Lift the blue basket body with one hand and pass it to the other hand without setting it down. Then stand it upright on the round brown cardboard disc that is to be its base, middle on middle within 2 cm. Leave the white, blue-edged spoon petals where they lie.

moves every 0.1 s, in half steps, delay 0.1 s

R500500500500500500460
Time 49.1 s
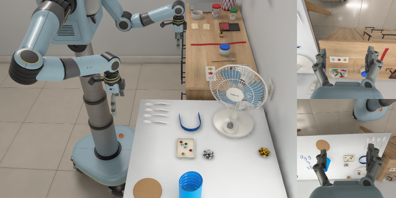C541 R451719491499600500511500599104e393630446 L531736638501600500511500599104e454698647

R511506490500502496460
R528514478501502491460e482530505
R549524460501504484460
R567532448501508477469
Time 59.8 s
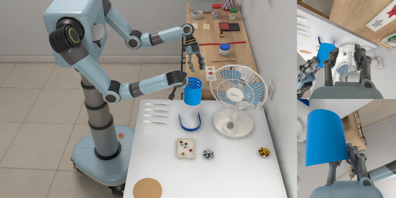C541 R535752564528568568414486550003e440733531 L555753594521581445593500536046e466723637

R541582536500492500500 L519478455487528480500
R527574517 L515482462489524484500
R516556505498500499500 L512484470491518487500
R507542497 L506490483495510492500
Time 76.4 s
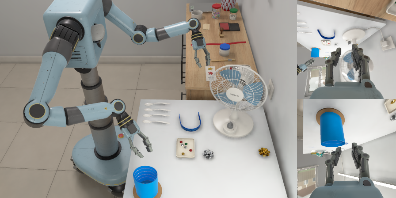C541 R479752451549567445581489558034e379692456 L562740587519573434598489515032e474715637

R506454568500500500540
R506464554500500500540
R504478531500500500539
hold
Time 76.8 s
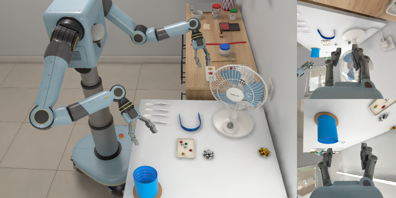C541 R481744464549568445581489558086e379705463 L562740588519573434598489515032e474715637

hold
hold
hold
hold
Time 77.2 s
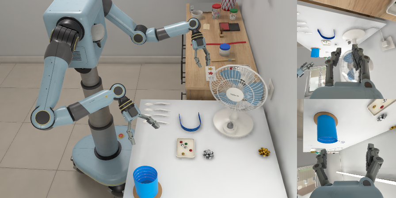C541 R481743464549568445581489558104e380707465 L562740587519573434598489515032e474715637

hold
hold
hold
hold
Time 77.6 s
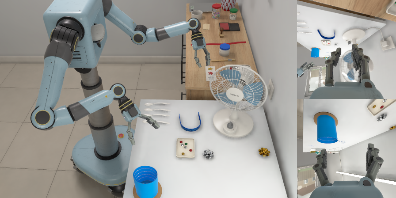C541 R481743464549568445581489558104e380707465 L562740588519573434598489515032e474715638

hold
hold
hold
hold
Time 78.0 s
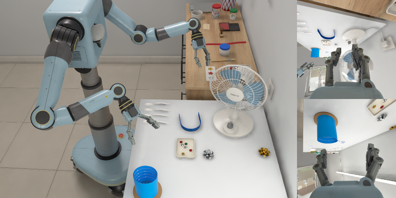C541 R481743464549568445581489558104e380707465 L562740588519573434598489515032e474715638

done
